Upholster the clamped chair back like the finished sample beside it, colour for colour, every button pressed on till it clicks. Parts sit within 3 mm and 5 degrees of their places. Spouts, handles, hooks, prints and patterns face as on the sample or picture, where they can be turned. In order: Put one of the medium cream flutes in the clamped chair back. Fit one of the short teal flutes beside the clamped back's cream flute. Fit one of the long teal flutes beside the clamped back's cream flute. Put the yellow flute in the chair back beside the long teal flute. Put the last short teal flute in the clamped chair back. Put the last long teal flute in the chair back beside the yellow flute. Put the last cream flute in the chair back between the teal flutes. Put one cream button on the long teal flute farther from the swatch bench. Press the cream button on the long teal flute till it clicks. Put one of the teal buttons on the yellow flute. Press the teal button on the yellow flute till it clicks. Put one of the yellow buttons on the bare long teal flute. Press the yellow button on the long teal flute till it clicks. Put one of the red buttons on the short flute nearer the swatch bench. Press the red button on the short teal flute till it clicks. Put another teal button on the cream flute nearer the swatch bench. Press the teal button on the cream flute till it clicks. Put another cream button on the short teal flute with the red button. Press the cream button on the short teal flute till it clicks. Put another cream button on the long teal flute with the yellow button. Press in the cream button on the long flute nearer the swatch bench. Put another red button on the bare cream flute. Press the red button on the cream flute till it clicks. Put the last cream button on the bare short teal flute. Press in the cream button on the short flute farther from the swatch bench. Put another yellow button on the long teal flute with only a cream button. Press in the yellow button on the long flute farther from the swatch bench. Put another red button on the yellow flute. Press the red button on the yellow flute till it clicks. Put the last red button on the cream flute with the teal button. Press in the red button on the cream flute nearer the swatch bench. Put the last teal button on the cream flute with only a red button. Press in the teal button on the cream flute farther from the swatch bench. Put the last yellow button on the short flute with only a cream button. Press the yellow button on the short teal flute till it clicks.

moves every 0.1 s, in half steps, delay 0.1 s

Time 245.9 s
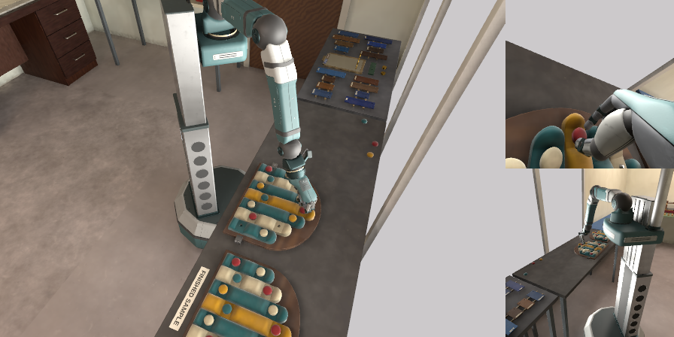C548 R549737415500600500549500413008t515531624i515563625m507544574e511606474

Ri500498500
Rt500503499i500497499m500500499
Rt500502500i500499500m499500500
Rt500502499i501496499m500500499
R500506500t500505498i501493498m500500497
R500516500t500498500i500501500m500499500
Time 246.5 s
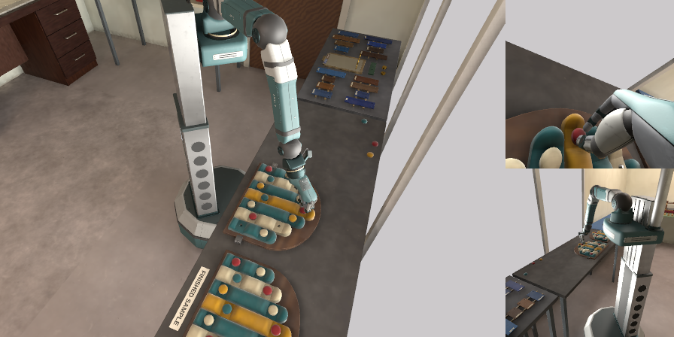C548 R549736415500600500549500413002t515534624i516559625m506544574e511605474

R498526501t500501500i500499500m500500501
R498536504500500500500t500505499i500497499m500500499
R498538504t501508498i501494498m500500497
hold
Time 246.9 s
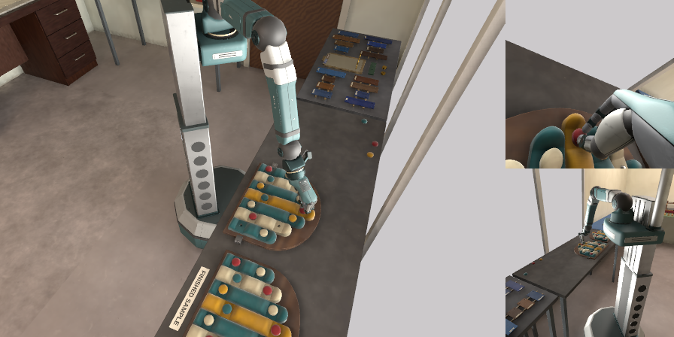C548 R549737415501600499549499413000t515535623i516555624m506544573e511608474

Rm500500497
Rm500500497
R498534504
R498520504t500503500i500500499m500499500
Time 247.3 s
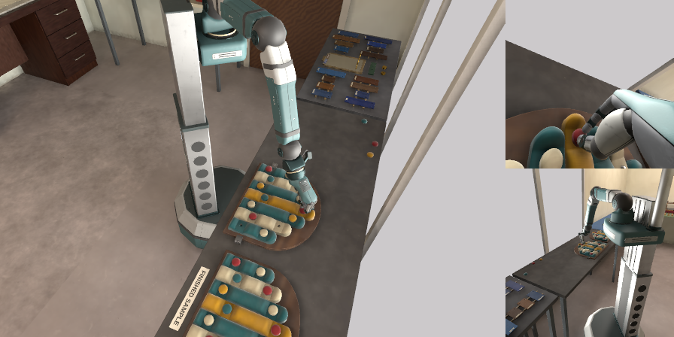C548 R549737415500600500549499413000t515535623i516555624m506544569e511608474

R498502504t500493501i499510501m500499503
R498484504t500486501i499516501m500499504
R504466507t500485501i499516501
R532462532500492500500m500500502
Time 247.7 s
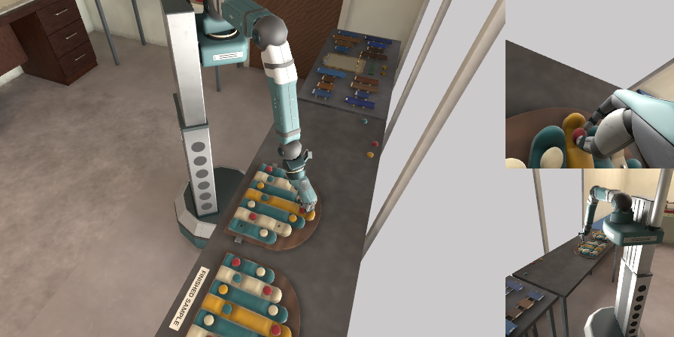C548 R549736415500600500549501413008t515530624i516564625m506543571e511605474

R563472561500484500500i500503500m500501502
R584484579500478500500
R592490588500476500500
R594492591500476500500
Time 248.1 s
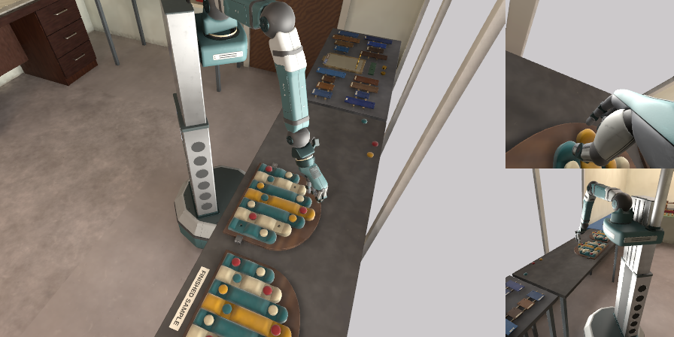C548 R560730426500600500558500418022t515521624i515573625m506543574e518598480

R595494593500476500500
R596494595500476500500
R595496598500476500500
R592498597500476500500
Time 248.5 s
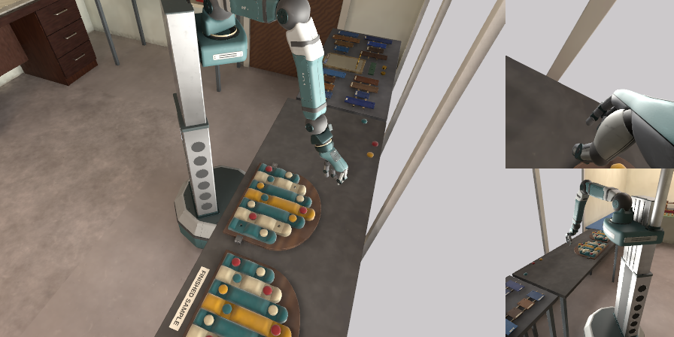C548 R580729446500600500572500431023t515520624i515573625m506544574e530597490

R592498597500476500500
R593498599500476500500
R592502600502476499500
R590504601502478499500
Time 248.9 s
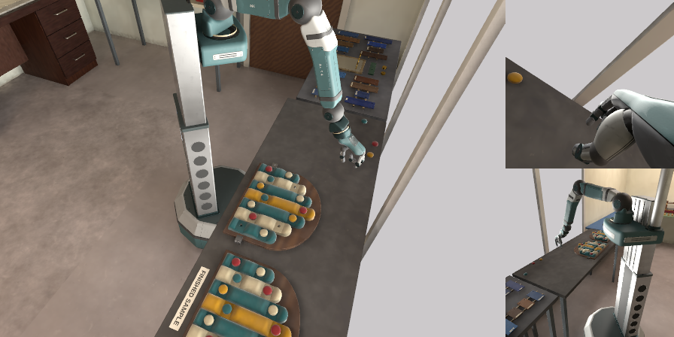C548 R600728466500600500584500445023t515520624i515573625m506544574e539598502

R588504602500478500500
R587504600500478500500
R587506600499478498500
R588506602499478498500
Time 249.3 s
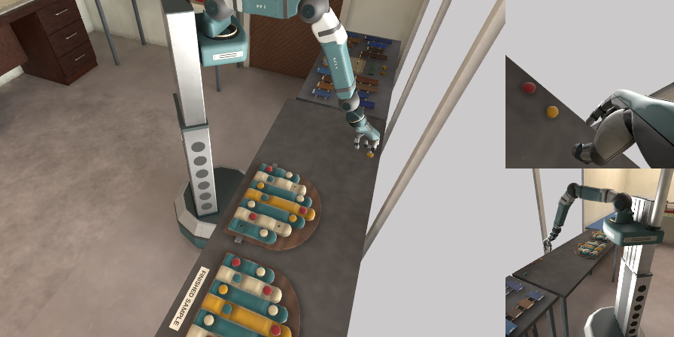C548 R619729487499600500592501460023t515520624i515573625m506544574e547602514

R584512599500480500500
R574526589502484499500
R561542574501488497500
R537546544501492497500
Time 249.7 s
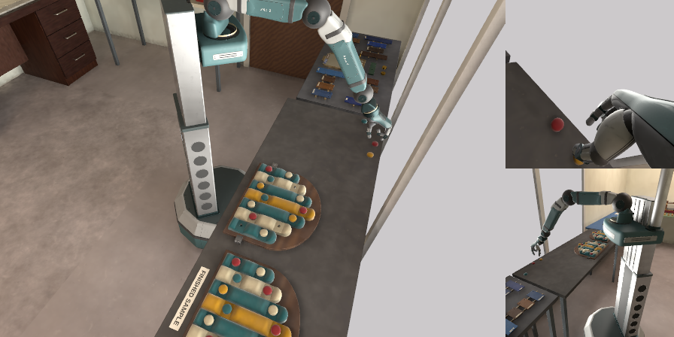C548 R637732508499600500597501474023t515520624i515573625m506544574e552613526

R513540518
R502524503
R500508500500500500500
hold
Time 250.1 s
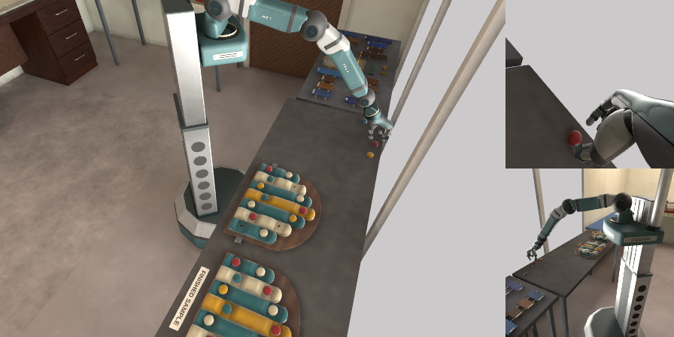C548 R642740513500600500598500478023t515520624i515573625m506544574e552625530

hold
R500518500
R498534501t500505500i500497500
R498532501
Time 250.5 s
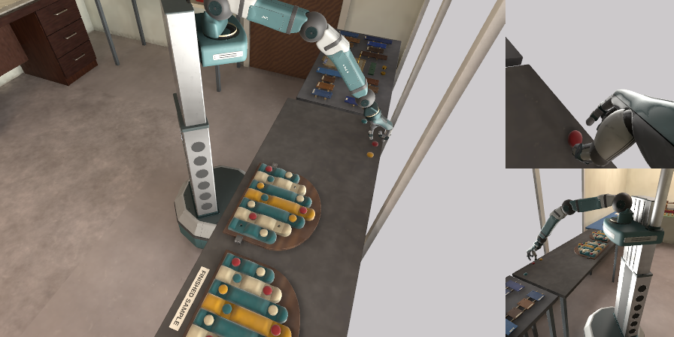C548 R642742513500600500598500478023t515520624i515573625m506544574e552627530

R500520500i500497500
R500512500t500503500i500497500
Rt500503500i500497500
Rt500503500i500497500
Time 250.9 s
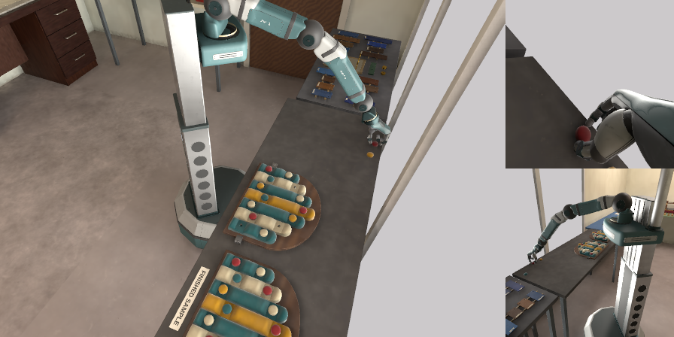C548 R642747514500600500598500478016t515525624i516569625m506544574e551633530

Rt500503500i500497500
Rt500503500i500496500
Rt500499500i500501500
R497502499t500501500i500498500m500500499
R497492499m500500498
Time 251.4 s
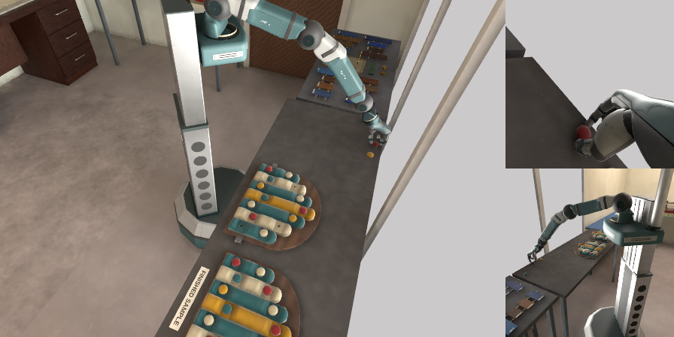C548 R642747514500600500598500478013t515528624i515568625m506544574e551633530

R500476500t500502500m500500497
R500452500t500503499i500497499
R493434495
R464434473500504500500m500500499
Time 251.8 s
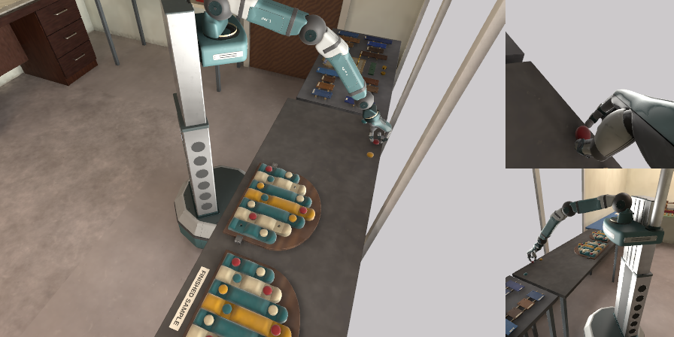C548 R641742514500600500598500478013t515528624i515567625m507544571e552626530

R433446448500510500500
R412466435501514502500t500503500
R403482427501518502500
R398492422501520502500
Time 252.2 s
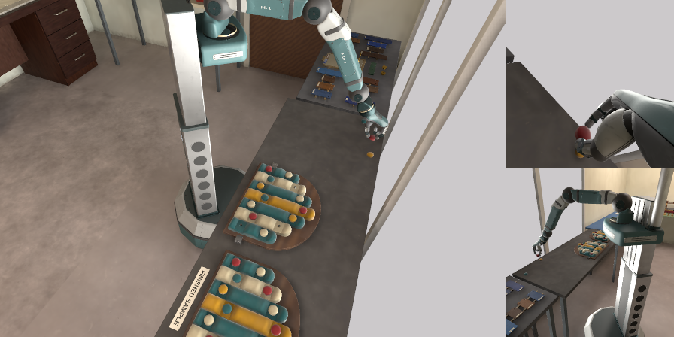C548 R629730504500600500596500471012t515528624i515567625m507544571e551606524

R397494421500520500500
R397496421500520500500
R397498421499520503500
R397500421499522503500
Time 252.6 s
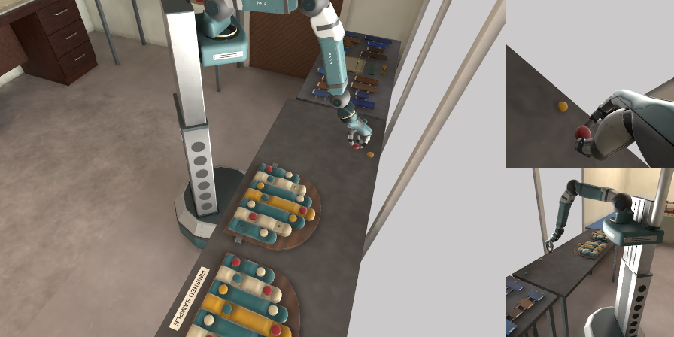C548 R607728488501600500590499457012t515528624i515567625m507544570e545596513

R397502421501524502500
R397502421500524500500
R396504423500524500500
R393504423501526502500
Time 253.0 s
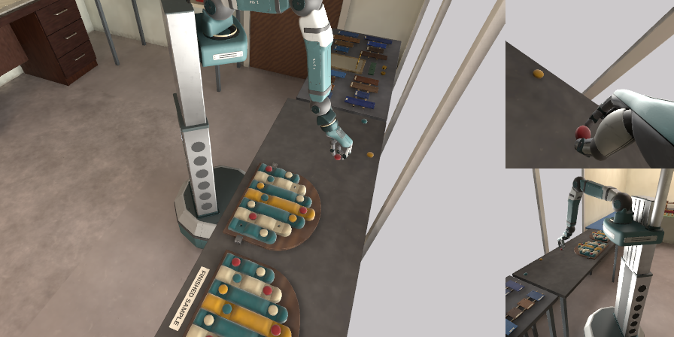C548 R585728472500600500582500442012t515528624i515567625m507544570e537592501

R393506423501526502500
R394506424498526501500
R395508426498526501500
R400512430500526500500
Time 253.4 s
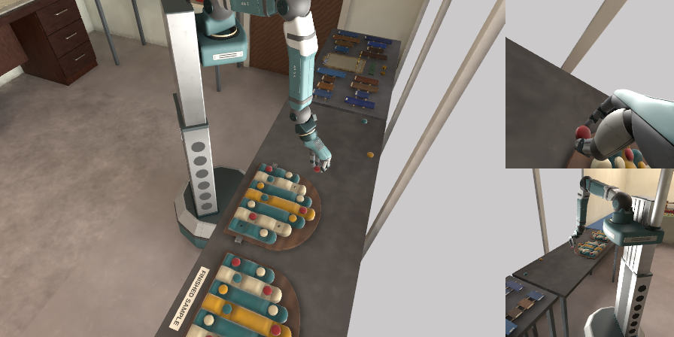C548 R562730456500600500569500427012t515528624i515567625m507544570e526591489

R411516438500524500500
R439522459498514501500
R467526479498506501500
R486518492
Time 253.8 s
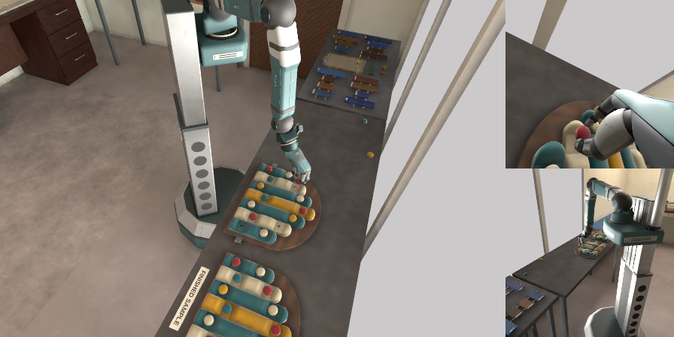C548 R545733444500600500556500417012t515528624i515567625m507544570e516594480

hold
R499500498500500500500
hold
hold
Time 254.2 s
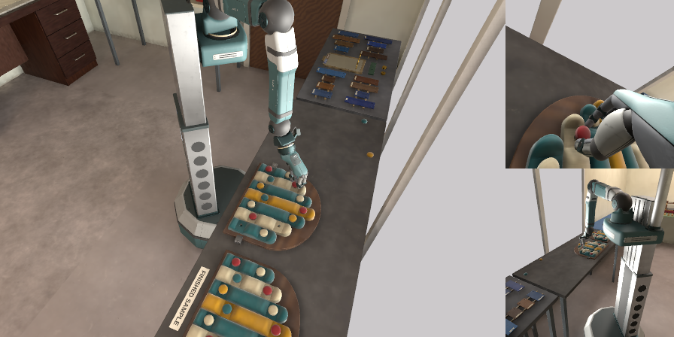C548 R543735443500600500555500417012t515528624i515567625m507544570e516596478

R500506500
R498514501t500502499i500498500
R498516501t500501500i500499500
R500516500t500499500i500501500
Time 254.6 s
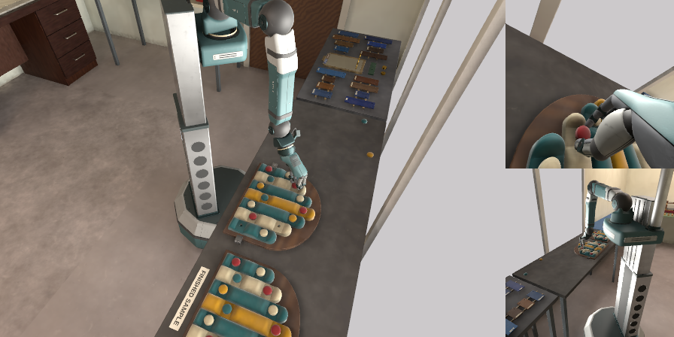C548 R543737443500600500555500417012t515528624i515568625m507544570e516598478

R500508500t500497500i500503500
R500498500t500499500i500501500
R500492500t500498500i500502500
R502486499t500505500i500494500m500500504
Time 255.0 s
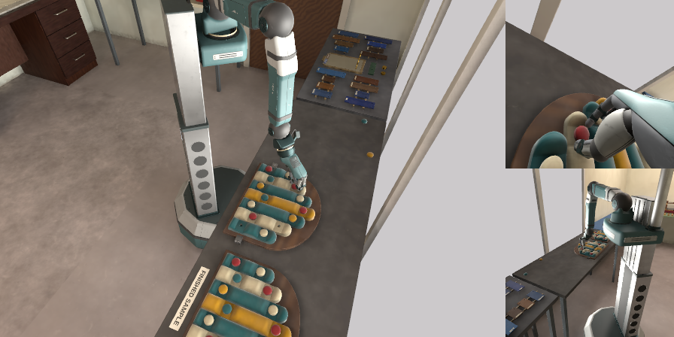C548 R543738443500600500555500417015t515527624i515569625m507544570e516599478

R502488499i501489500
R501494502
Rt500504500i500495500
R500498500t500501500
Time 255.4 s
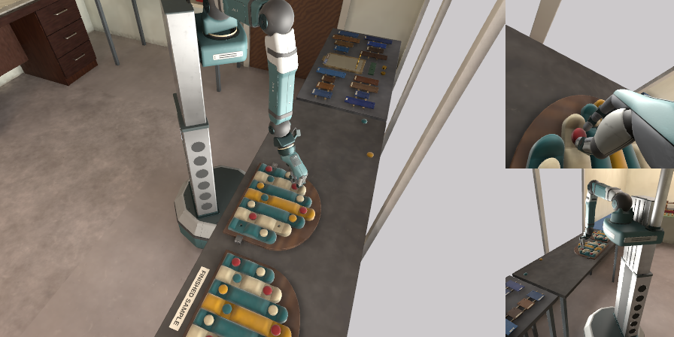C548 R543736443500600500555500417005t516531624i516560625m507544574e516597478

Rt500502499i500498499m500500498
Rm499500500
R500502500t500503499i501496499m500500499
R500508500t500506498i501493498m500500497
R498514501t500508498i501492498
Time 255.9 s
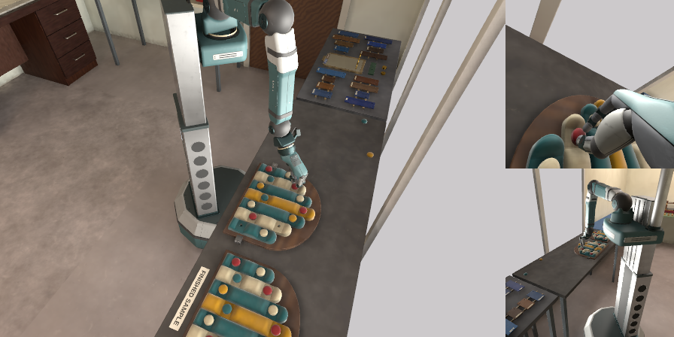C548 R543736443500600500555500417001t516534623i516557624m506544574e516597478

R498522501i501494498m500500497
R499532503m500500497
R498534504m500500497
Rm500500497
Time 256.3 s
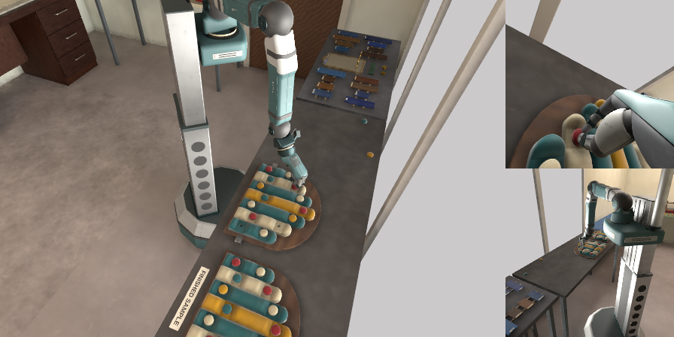C548 R544737443501600499555499417000t516537623i517554624m506544570e516599478

Rm500500497
Rm500500497
R498532504
R498518504t500501500i500501500m500500501
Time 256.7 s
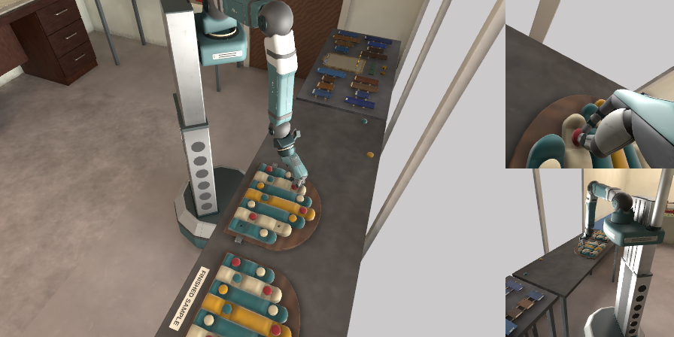C548 R544737443501600499555499416000t516537622i517554624m507544566e516599478

R498500504t500491501i499511501m500499505
R499482503t499484502i498518502m500500504
R504464507500498500500t500484502i499517502
R531464533500490500500m500500502
